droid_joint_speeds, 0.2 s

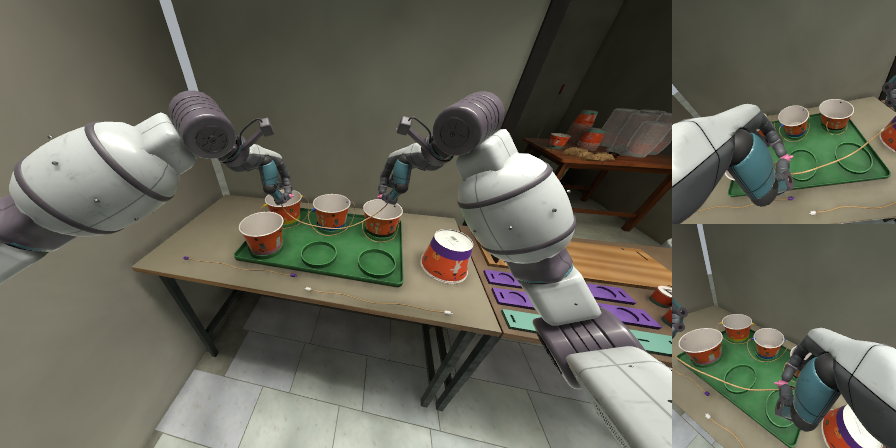R joints 79 30 -24 114 49 -101 50, 740 -124 1136, 0 34 -94, 100 1 0, 0, tips 23 43 134, 28 69 135, 9 56 79. L joints 100 50 -56 114 64 -79 65, 740 129 1134, 0 -34 -94, -100 -1 0, 0, tips 25 -45 133, 28 -69 135, 9 -56 79. Torso joints 443. Base. Head 0 35. Camera 222 0 1416, 82 0 -57, 0 -100 0

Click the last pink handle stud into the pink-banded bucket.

[0.00, 0.00, 0.00, 0.00, 0.00, 0.00, 0.00, 1.00, 0.000, 0.000, 0.000, 0.000, 0.000, 0.000, 0.000, 0.000, 0.000, 0.00, 0.00, 0.00, 0.00, 0.00, 0.00, 0.00, 1.00, 0.000, 0.000, 0.000, 0.000, 0.000, 0.000, 0.000, 0.000, 0.000, 0.000, 0.000, 0.000, 0.00, 0.00, 0.00]
